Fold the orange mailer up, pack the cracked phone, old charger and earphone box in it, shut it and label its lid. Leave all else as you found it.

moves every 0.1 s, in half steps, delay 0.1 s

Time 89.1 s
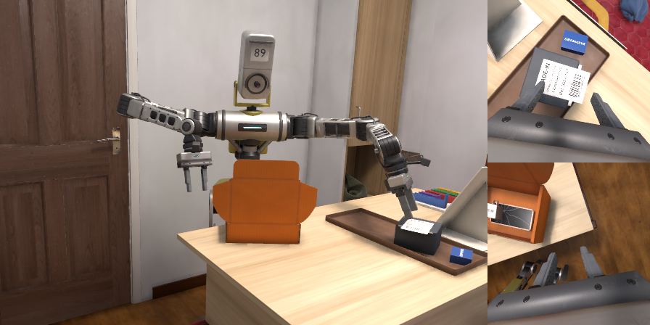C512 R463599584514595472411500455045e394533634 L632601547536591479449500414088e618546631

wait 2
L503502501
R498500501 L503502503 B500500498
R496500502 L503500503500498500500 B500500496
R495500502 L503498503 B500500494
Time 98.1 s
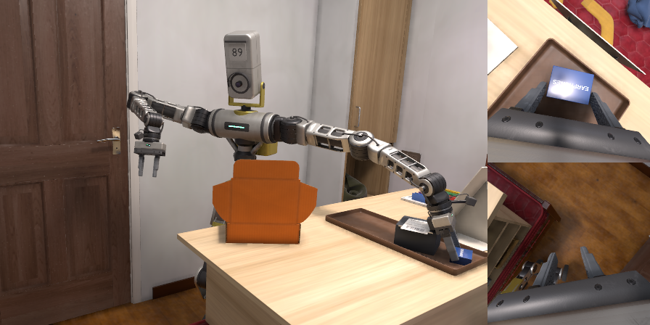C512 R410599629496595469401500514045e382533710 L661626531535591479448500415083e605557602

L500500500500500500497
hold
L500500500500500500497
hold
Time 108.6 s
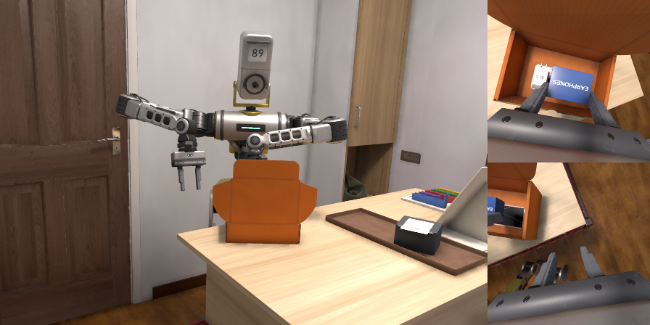C512 R457599587512595471408500460045e391534640 L510608575502591459400500496074e580546606

L497504499
L500500500
hold
L500504500
L500526500
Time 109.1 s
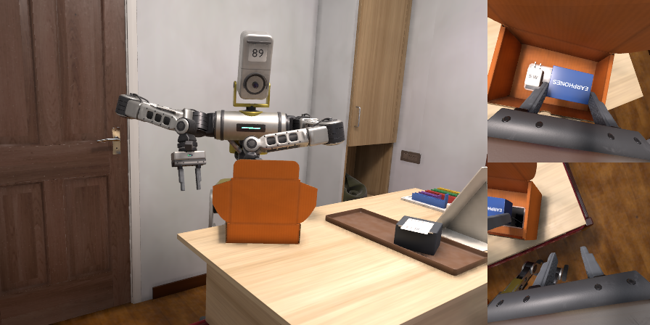C512 R457599587512595471408500460045e390534640 L508610574501591459400500497074e578547606

L500550500
L500560500
L500554500
L500534500
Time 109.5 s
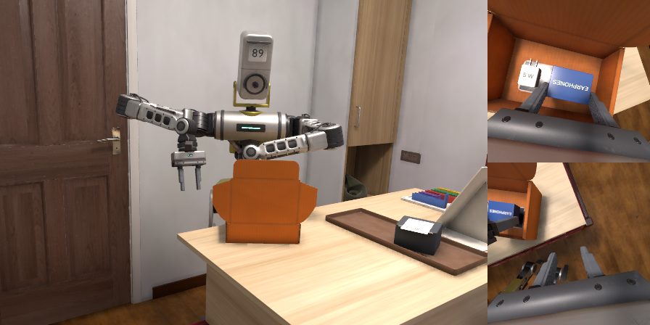C512 R457599587512595471408500460045e390534640 L508621574501591459400500497074e577554605

L500516500
hold
L500504500500500500512
hold
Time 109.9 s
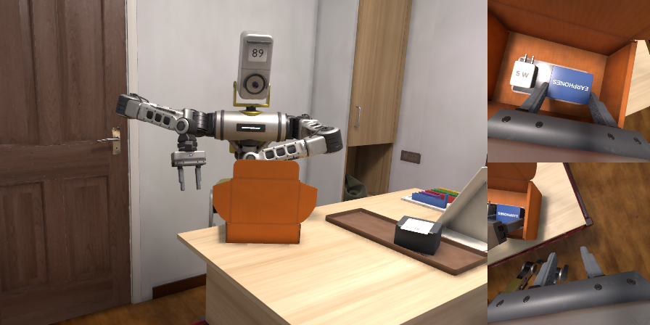C512 R457599587512595471408500460045e390534640 L508624574501591458400500497074e577555605

hold
hold
hold
hold
R506494495503512497500 L500486500
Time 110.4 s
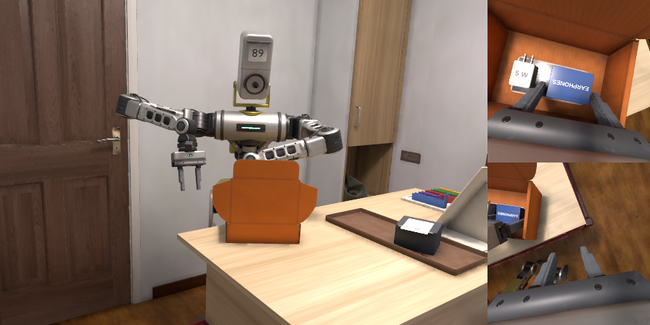C512 R457599587512595471408500460045e390534640 L508624574501591458400500497086e577555605

R514486492509524490500 L501468502
R524476485514542483500 L503440501
R532468479519558478500 L504420500502496504484
R538464477522570477500e530474469 L514412498506484517500
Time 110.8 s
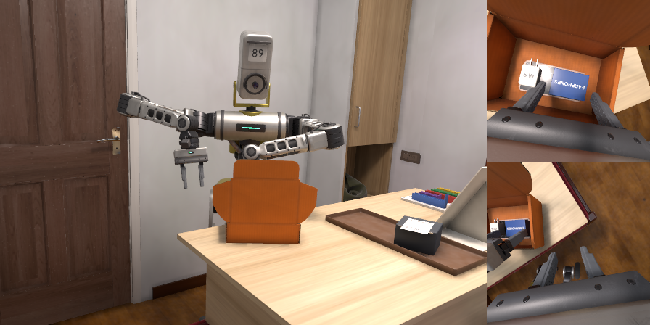C512 R462594583515596476401513490045e394531636 L509612574501591459400499495070e579549606

R540460476524574476500e533474470 L527414497509470531479
R541458473526574475500e535476471 L541420495515454544500
R541460473527574477500e536476473 L550430495521444552495
R541458473530574480500e540476471 L552434494527440556500
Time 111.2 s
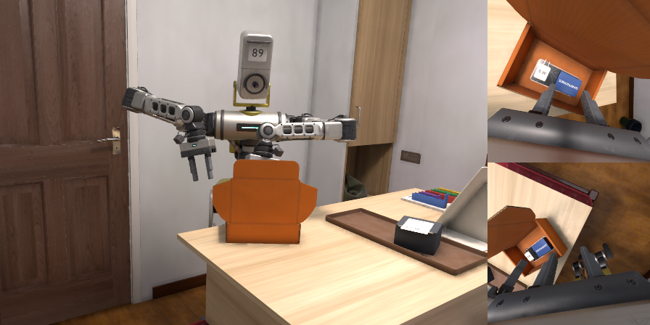C512 R469587579521596484412526540045e400527631 L516597574487593465408476469044e590545609

R542458472531574482500e542476472 L553434496532440558500
R538462468532574483500 L554434493536442556500
R530466460533572485500 L556434493542444554500
R523474448534570487500 L554432489547446551500
